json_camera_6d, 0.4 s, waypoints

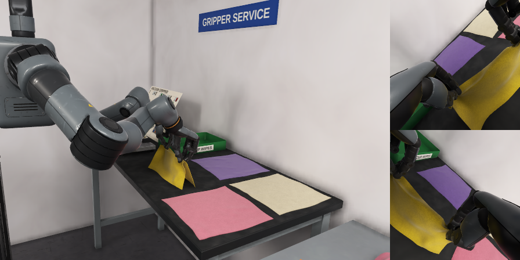R -37 99 1053, -3 96 27, 79 -14 60, 0, tips 17 28 123, 23 44 123, 6 42 122, -14 43 56. L -125 64 1201, -4 97 24, -94 5 -34, 0, tips 16 -54 118, 24 -56 124, 6 -62 123, -14 -43 56. Base. Camera 452, 4 -97 -24
{"right": {"position": [-0.037, 0.099, 1.053], "rotation": [-0.612, -0.232, 0.756, 0.790, -0.143, 0.596], "gripper": 0.000, "thumb": [0.017, 0.028, 0.123], "index": [0.023, 0.044, 0.123], "middle": [0.006, 0.042, 0.122], "ring": [-0.014, 0.043, 0.056]}, "left": {"position": [-0.125, 0.064, 1.201], "rotation": [0.342, 0.234, -0.910, -0.939, 0.049, -0.341], "gripper": 0.000, "thumb": [0.016, -0.054, 0.118], "index": [0.024, -0.056, 0.124], "middle": [0.006, -0.062, 0.123], "ring": [-0.014, -0.043, 0.056]}, "base": [0.000, 0.000, 0.000]}

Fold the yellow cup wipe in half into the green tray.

{"right": {"position": [-0.033, 0.060, 1.044], "rotation": [-0.612, -0.231, 0.757, 0.790, -0.142, 0.596], "gripper": 0.000, "thumb": [0.021, 0.062, 0.109], "index": [0.022, 0.030, 0.115], "middle": [0.006, 0.031, 0.115], "ring": [-0.013, 0.042, 0.056]}, "left": {"position": [-0.123, 0.024, 1.191], "rotation": [0.342, 0.235, -0.910, -0.939, 0.048, -0.341], "gripper": 0.000, "thumb": [0.021, -0.072, 0.107], "index": [0.023, -0.039, 0.117], "middle": [0.006, -0.052, 0.118], "ring": [-0.013, -0.042, 0.057]}, "base": [0.000, 0.000, 0.000]}
